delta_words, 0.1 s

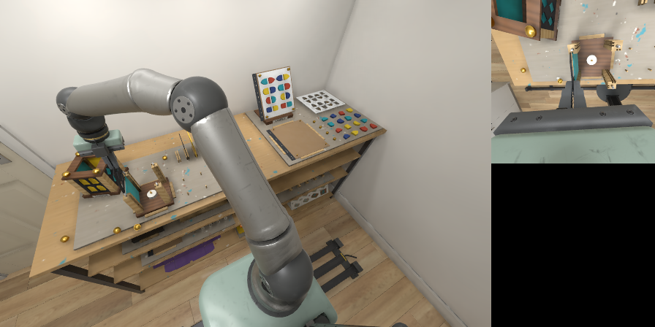R -446 470 396, -12 99 -6, 89 14 43, 2. Base. Camera 727, 0 76 65, 100 0 0

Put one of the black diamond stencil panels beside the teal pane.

R left 13 near 7 tipaway 3 ccw 1 tipright 6 close 2 B500500500
